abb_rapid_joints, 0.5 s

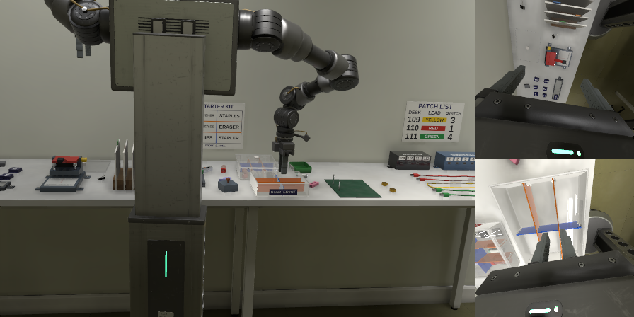R joints 58 56 -96 103 -60 -25 29, 388 -382 891, 1 0 -100, -98 -22 -1, 22. L joints 143 50 -133 117 -76 28 -119, 439 388 1301, 0 0 -100, -100 -4 0, 110. Torso joints 931. Base. Camera -1426 -158 1431, 96 -2 -27, -1 -100 4
T_ROB_R: MoveAbsJ [58.0,55.5,-96.3,103.0,-60.5,-24.5,29.4], vmax, fine, tool0;
T_ROB_R: g_MoveTo 21.9;
T_ROB_L: MoveAbsJ [142.8,49.6,-133.5,117.3,-75.9,28.2,-119.4], vmax, fine, tool0;
T_ROB_L: g_MoveTo 110.0;
Set_torso [931.3];
Set_base [0.0,0.0,0.0];

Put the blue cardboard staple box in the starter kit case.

T_ROB_R: MoveAbsJ [65.7,34.7,-101.1,94.4,-66.0,-21.7,-0.9], vmax, fine, tool0;
T_ROB_R: g_MoveTo 58.2;
T_ROB_L: MoveAbsJ [143.0,49.6,-133.4,117.5,-76.0,28.3,-119.3], vmax, fine, tool0;
Set_torso [930.3];
